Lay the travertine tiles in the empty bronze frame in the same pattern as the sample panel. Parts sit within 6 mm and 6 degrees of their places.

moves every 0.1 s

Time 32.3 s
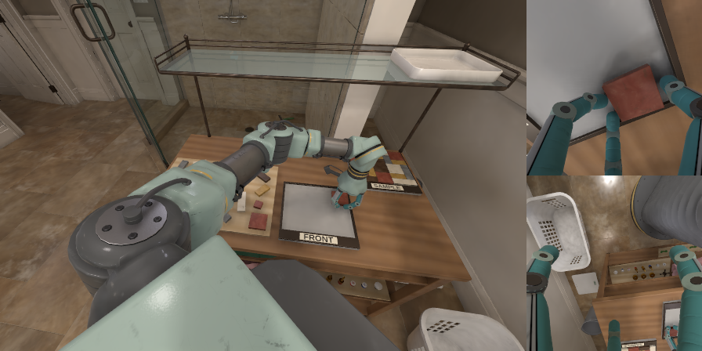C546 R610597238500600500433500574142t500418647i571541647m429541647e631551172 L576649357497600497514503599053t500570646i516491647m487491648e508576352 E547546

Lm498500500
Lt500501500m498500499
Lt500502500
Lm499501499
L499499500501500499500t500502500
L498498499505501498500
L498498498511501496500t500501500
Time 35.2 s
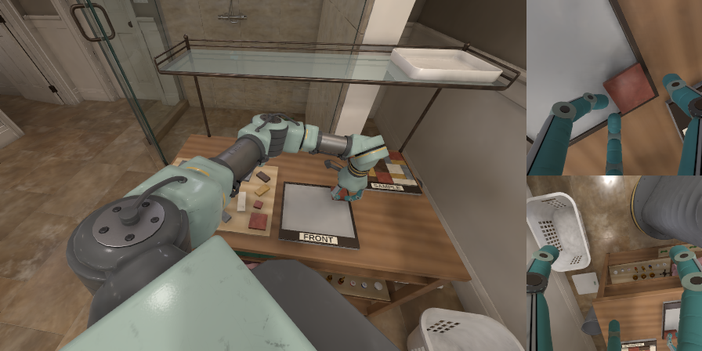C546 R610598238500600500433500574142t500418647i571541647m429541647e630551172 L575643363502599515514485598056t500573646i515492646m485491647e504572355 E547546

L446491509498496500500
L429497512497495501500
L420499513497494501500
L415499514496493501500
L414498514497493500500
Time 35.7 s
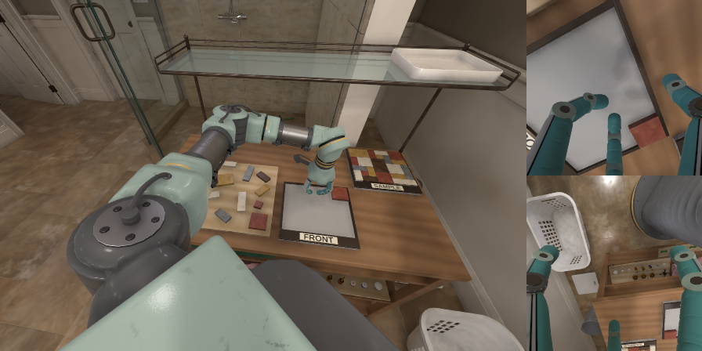C546 R610597238500600500433500574142t500418647i571541647m429541647e631551172 L547641368501599511507489599056t500573646i515492646m485491647e477570362 E547546

L414498514496493500500
L415499513497493500500
L415499514497493500500
L415499513497493500500
L415498514496493500500
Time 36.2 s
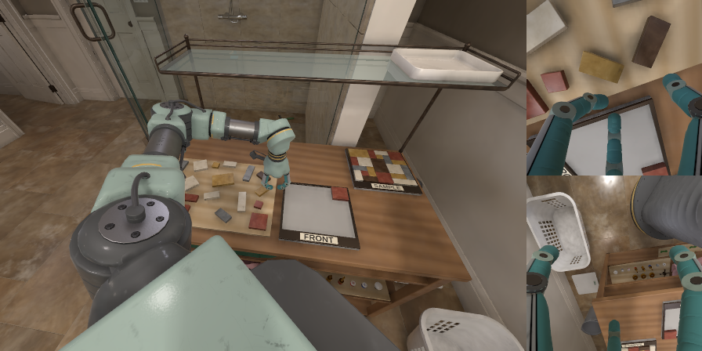C546 R610597238500600500433500574142t500418647i571541647m429541647e631551172 L511641375500600507496493600056t500573646i515492646m485491647e443566359 E547546

L415498513496493500500
L415498514497493500500
L417498513497493500500
L424498512497494500500
L435499510498495500500
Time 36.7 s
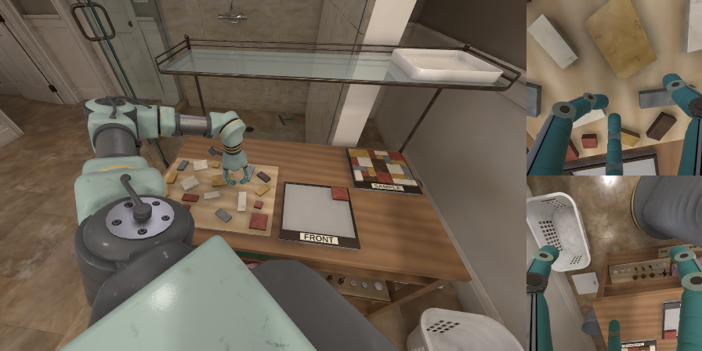C546 R610597238500600500433500574142t500418647i571541647m429541647e631551172 L476641381500600502486499599056t500573646i515492646m485491647e417558348 E547546

L454503507
L472507504499498501500
L488507501
hold
L499500499
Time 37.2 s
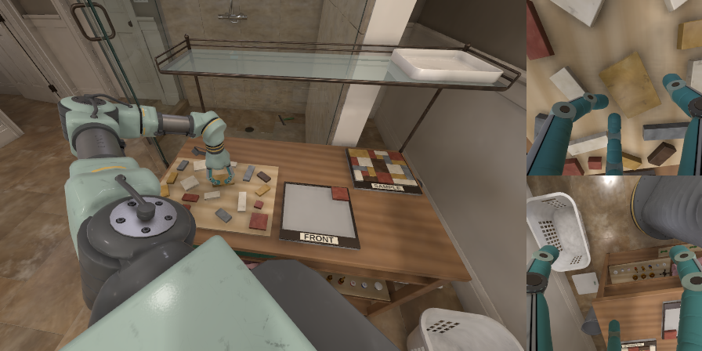C546 R610597238500600500433500574142t500418647i571541647m429541647e631551173 L463643383500600500483500599056t500573646i515492646m485491647e412556344 E547546

hold
hold
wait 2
L501498498
hold
hold
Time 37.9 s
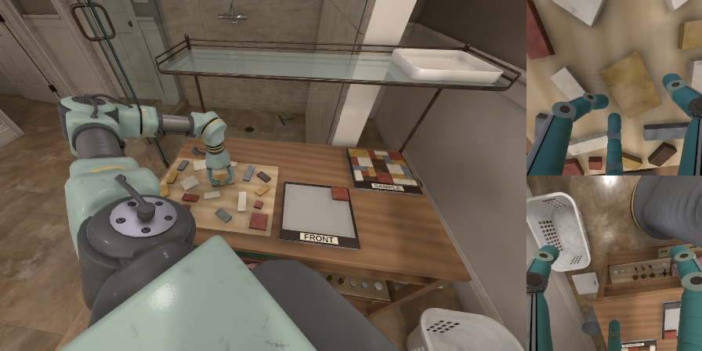C546 R610597238500600500433500574142t500418647i571541647m429541647e631551173 L463643383499600500483500599056t500573646i515492646m485491647e412556344 E547546

hold
L500499499
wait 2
L501503499
L501507499
L501511499
L500512499
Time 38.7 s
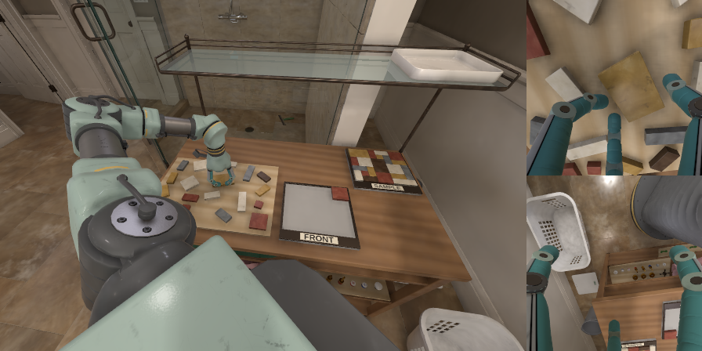C546 R610597238500600500433500574142t500418647i571541647m429541647e631551173 L463646383499600500483500599056t500573646i515492646m485491647e413557344 E547546

L501510499
L500507498
L500503498
hold
L500499499
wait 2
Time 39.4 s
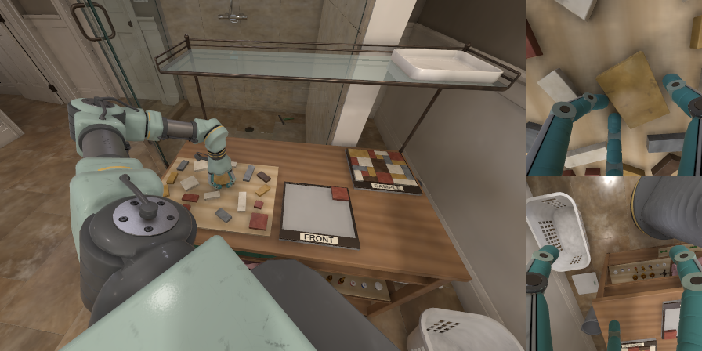C546 R610597238500600500433500574142t500418647i571541647m429541647e631551173 L464649383499600500483500599056t500573646i515492646m485491647e414558345 E547546

Lt500492501i497501500m502501500
hold
Lt500493501m502501500
Lt500494500i498501500m502501500
Lt500494500i498501500m502501500
Lt500494500m502501500
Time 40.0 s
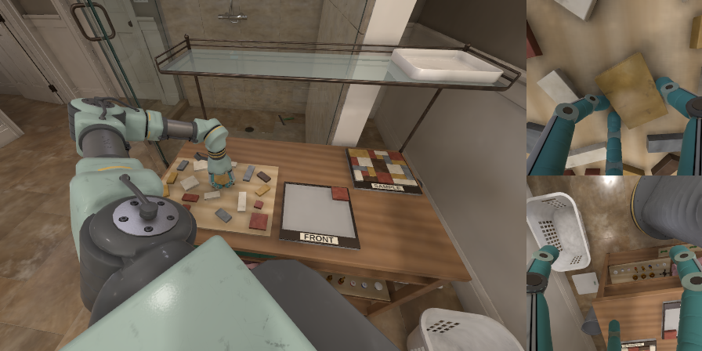C546 R610597238500600500433500574142t500418647i571541647m429541647e631551172 L464649383499600500483500599047t500564647i513492647m487492647e414558345 E547546

Lt500493500i498502500m502502500
Lt500492500i499503500
Lt500491500
Lt500490501
Lt500490500
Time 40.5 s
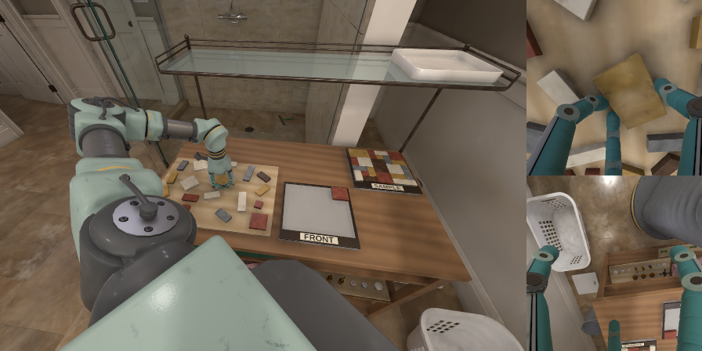C546 R610597238500600500433500574142t500418647i571541647m429541647e631551172 L464649383499600500483500599046t500562647i512491648m488491648e414558345 E547546

hold
hold
L500497498
L500495498
L500491499
L501486499
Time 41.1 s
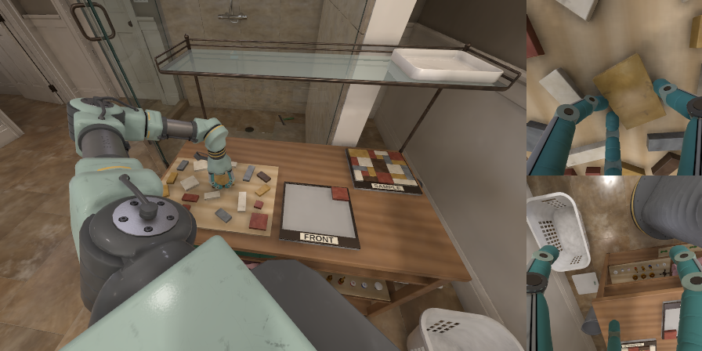C546 R610597238500600500433500574142t500418647i571541647m429541647e631551172 L464648383499600500483500599046t500561646i513490648m488490648e413557345 E547546

L506480498
L515477495500501499500
L530480491500504500500
L546486488500506500500
L560492484500508500500
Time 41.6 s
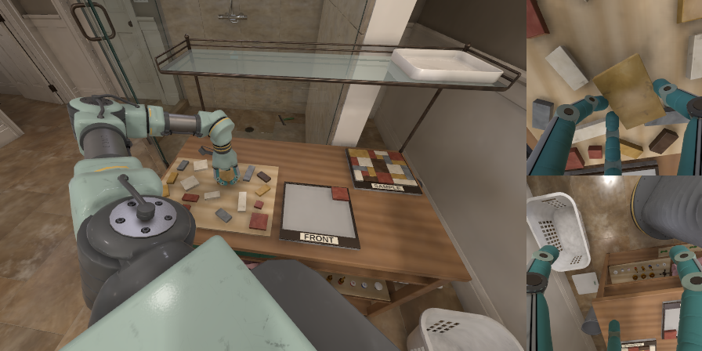C546 R610597238500600500433500574142t500418647i571541647m429541647e632551173 L472641381500600500486500599046t500561646i513490648m488490648e416558346 E547546

L567496483499508500500e544515527
L571497481499509500500
L572498481499509500500
L572498480500510500500
L572498481500509500500
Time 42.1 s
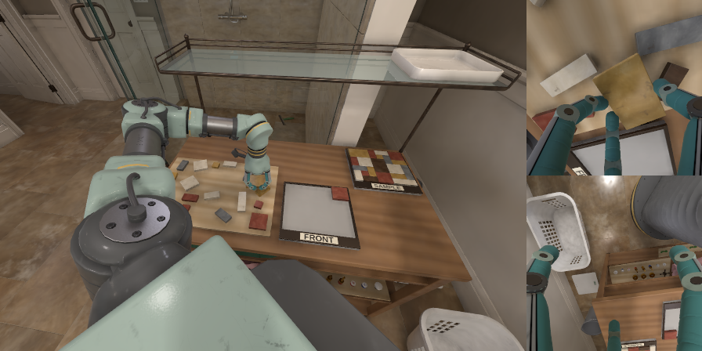C546 R610597238500600500433500574142t500418647i571541647m429541647e631551172 L501640373499600498499502600046t500561646i513490648m488490648e435564357 E547546

L572498481500509500500
L571498482499509500500
L564498483499508500500
L554498485500507499500
L538502489500505499500
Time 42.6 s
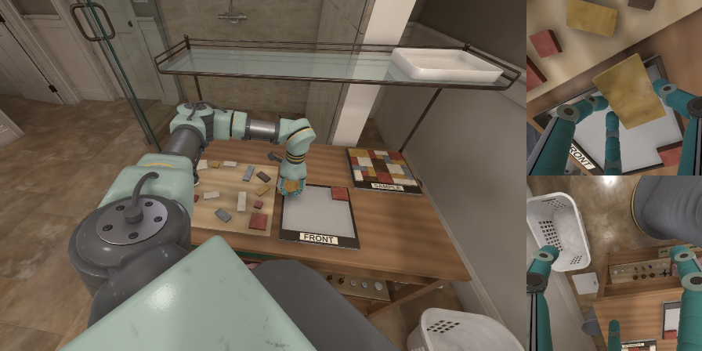C546 R610597238500600500433500574142t500418647i571541647m429541647e631551172 L530640366499600497512503599046t500561646i513490648m488490648e461569362 E547546

L523506492
L510506496
hold
hold
hold
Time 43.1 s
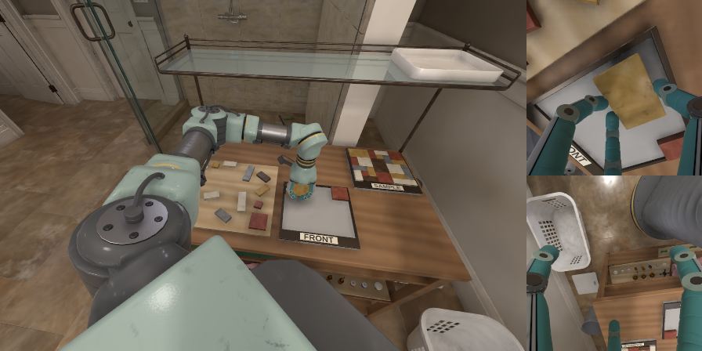C546 R610597238500600500433500574142t500418647i571541647m429541647e631551172 L536642364499600497514503599046t500561646i513490648m488490648e467571362 E547546

hold
hold
L499498500
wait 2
L498502500500501501500
L498506500500501502500
L498509499
L499508499
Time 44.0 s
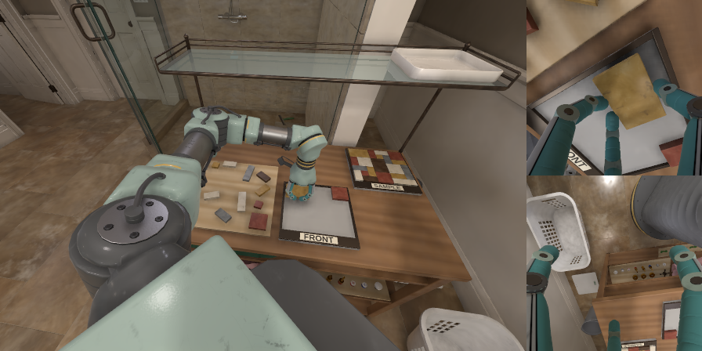C546 R610597238500600500433500574142t500418647i571541647m429541647e631551172 L536645364497600497515504599046t500561646i513490648m488490648e468571362 E547546

L499507500
L499506500500500500500
L498506500
L497505499
L497503499
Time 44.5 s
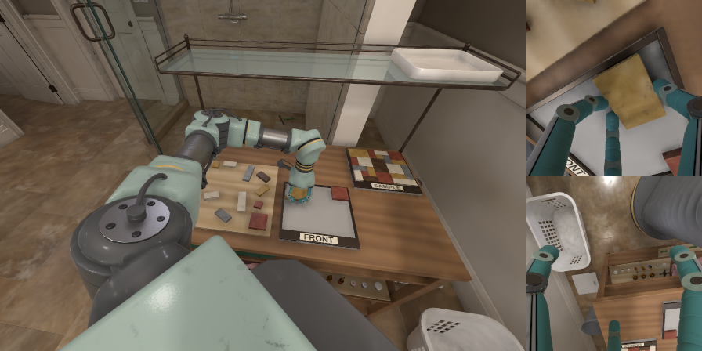C546 R610597238500600500433500574142t500418647i571541647m429541647e631551172 L535648364497600496515504599046t500561646i513490648m488490648e468573362 E547546

hold
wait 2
Lt500506499i504502500m496502500
Lt500508499
Lt500508499i504502500m496502500
Li504501500m496501500
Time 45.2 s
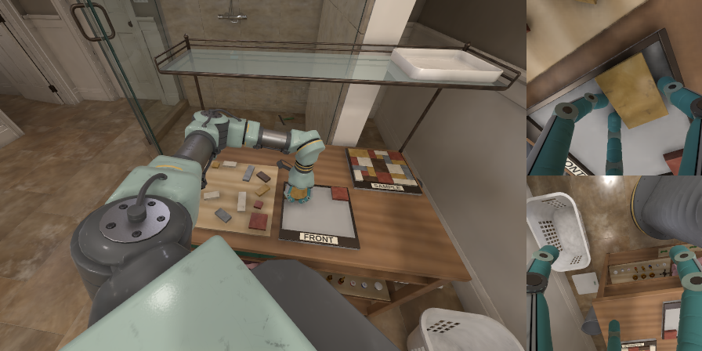C546 R610597238500600500433500574142t500418647i571541647m429541647e631551172 L535648364497600497515504599053t500568645i516492648m484492648e468573362 E547546

L499499500t500502500i501499499m499500499
Li499499499m501499499
Lt500500501i498499499
Lt500500501i498500499
hold
Lt500501501
hold
Lt500502500
Lt500502500
hold
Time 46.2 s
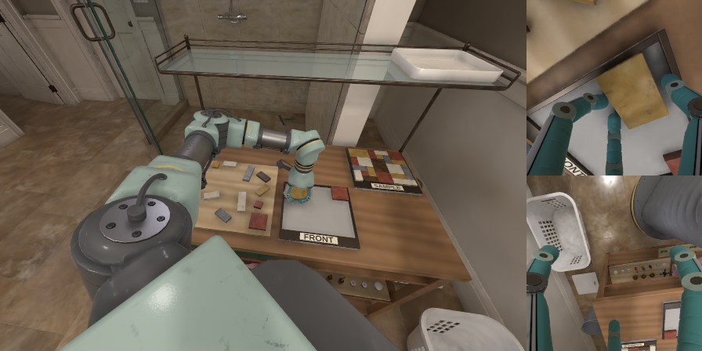C546 R610597238500600500433500574142t500418647i571541647m429541647e631551172 L535648364497600497515504599056t500572647i515491647m484491647e468573362 E547546

L499498498506500498500
L499498497511500496500
L499498497515500496500
L499498498513500497500
L500498504509500498500
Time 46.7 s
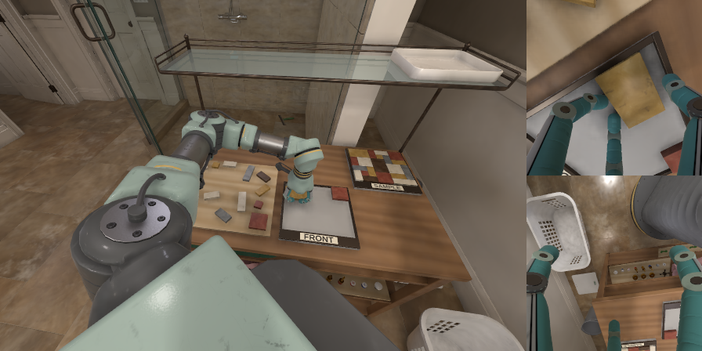C546 R610597238500600500433500574142t500418647i571541647m429541647e631551172 L535648364501599512515488598056t500573647i515491647m484491647e466573362 E547546

L501498510
L501499514
L501499514
L501499511i500501500
L501499507501500500500m501501499
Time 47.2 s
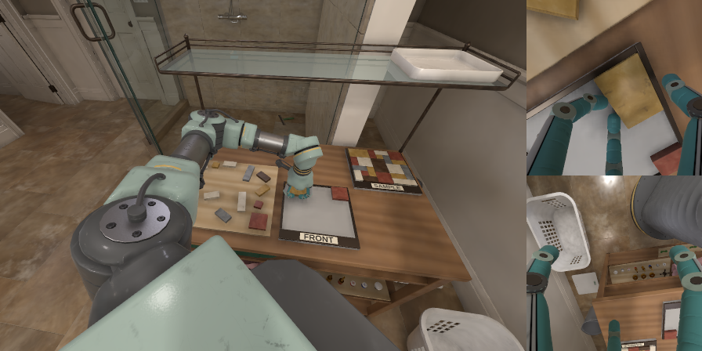C546 R610597238500600500433500574142t500418647i571541647m429541647e631551172 L536648370502599514515486598056t500573647i515491647m484491647e465573362 E547546

Li500502500
L500498500m501502499
L499497499i500503499m501503499
L499495497
Li499504499m501503500
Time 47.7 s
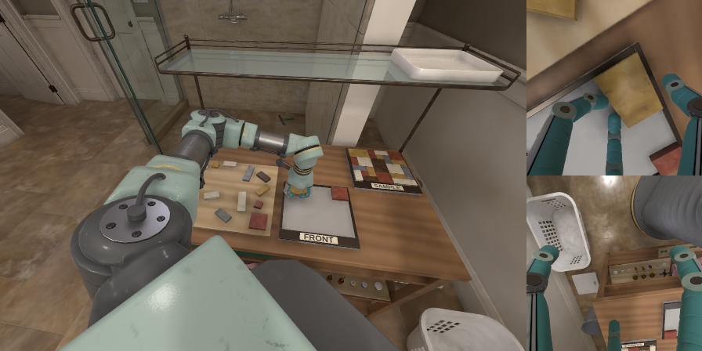C546 R610597238500600500433500574142t500418647i571541647m429541647e631551172 L536648369502599515515485598055t500573647i515492646m485492646e466573362 E547546

Li499503499
Li499500500m500500501
Li499498500m500498500
Li500497501
L499498499t500486500i506495494m494496493
L499493499t500478500i510494486m490494486
L498486499t500480500
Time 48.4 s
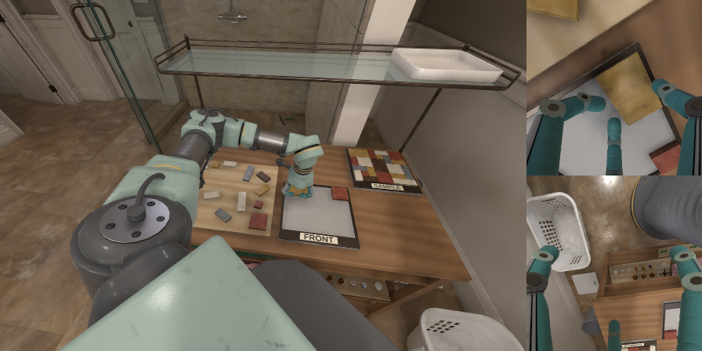C546 R610597238500600500433500574142t500418647i571541647m429541647e631551172 L535646369502599515515485598051t500556647i519489637m481489636e465573362 E547546

L492480500500499500500t500486499
L482480500499497500500t500489497
L463485501498495500500t500488493
L446492503498493500500t500491493
L429497504498491500500t500504503
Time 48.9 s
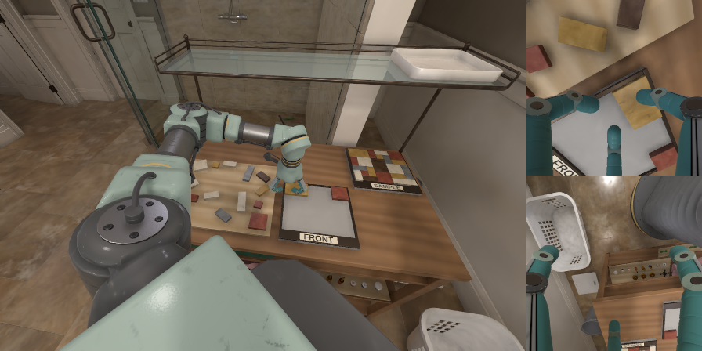C546 R610597238500600500433500574142t500418647i571541647m429541647e631551172 L522640370501599513509487599046t500538640i524486632m476486633e455568362 E547546

L419499505497490500500t500501500
L414499505497490500500t500494495
L414498505497490500500t500487488
L414498505497490500500
L414498505497489500500t500495496
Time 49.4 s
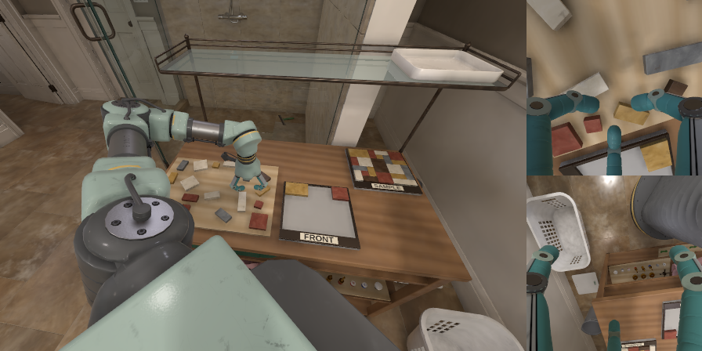C546 R610597238500600500433500574142t500418647i571541647m429541647e631551172 L487640373500600509494491599041t500530633i524486632m476486633e424562352 E547546

L414498505497489500500
L414499504497489500500t500498500
L414499504497489500500t500498500e456476461
L414499505497489500500t500499500e462480462
L415498505498489500500e467484463
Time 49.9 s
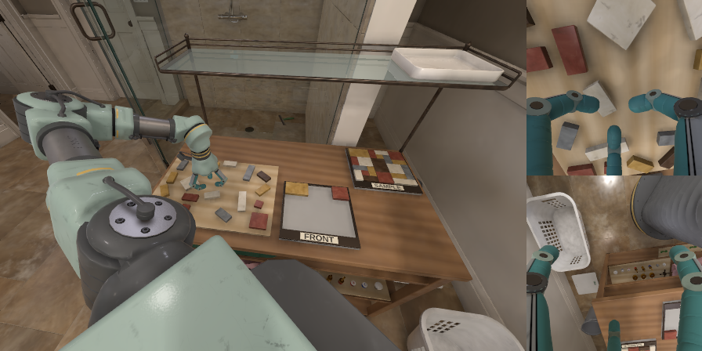C546 R610597238500600500433500574142t500418647i571541647m429541647e631551173 L450640376499600505478495597039t500528633i524486632m476486633e403550335 E547546

L415498505498489500500
L414498504498489500500
L415499504497490499500
L423501504498491499500
L434504503498492499500
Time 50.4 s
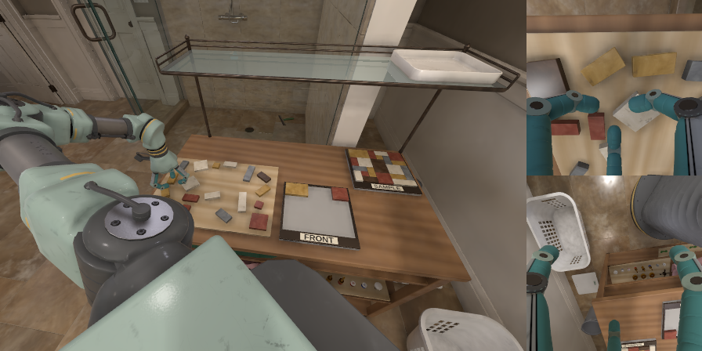C546 R610598238500600500433500574142t500418647i571541647m429541647e632552173 L415642378500600501463499593039t500528633i524486632m476486633e393546323 E547546

L454509502499494500500
L471512501
L487509500
hold
hold
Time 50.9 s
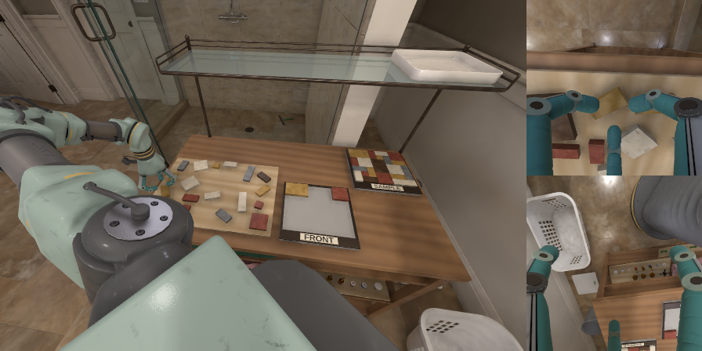C546 R611598238500600500433500574142t500418647i571541647m429541647e632552173 L405645379500600500460500592039t500528633i524486632m476486633e393547322 E547546

hold
L500499499
hold
L500503499500499500500
L501510498
L501514498500498500500e503508505
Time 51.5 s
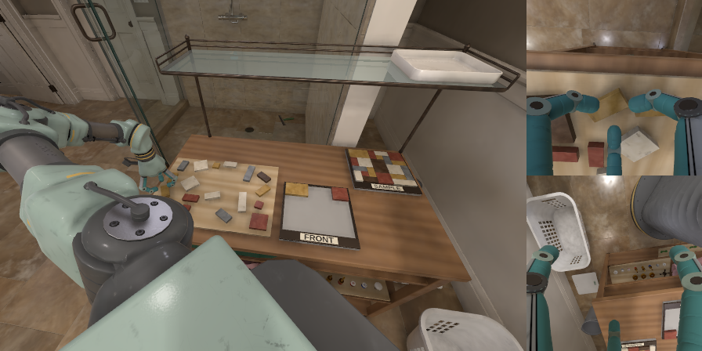C546 R610598238500600500433500574142t500418647i571541647m429541647e632552173 L405648379500600500459500591039t500528633i524486632m476486633e393547323 E547546

L501514499e503509505
L500510499
hold
hold
hold
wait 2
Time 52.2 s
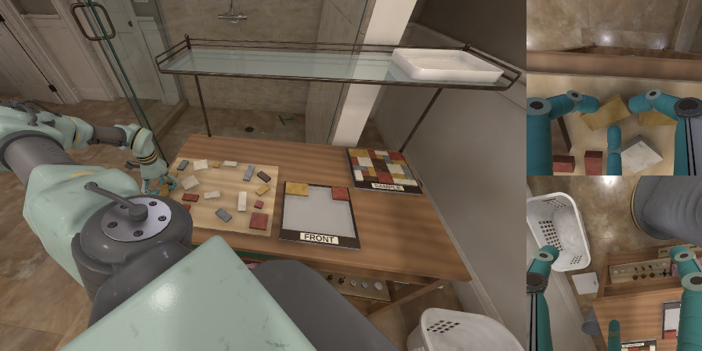C546 R610597238500600500433500574142t500418647i571541647m429541647e632551173 L405651379500600500458500591039t500528633i524486632m476486633e394549324 E547546

hold
L501499499
hold
hold
L500498498
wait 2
L499498499t500496500i497502500m504502500
L499498499t500495500i496503500
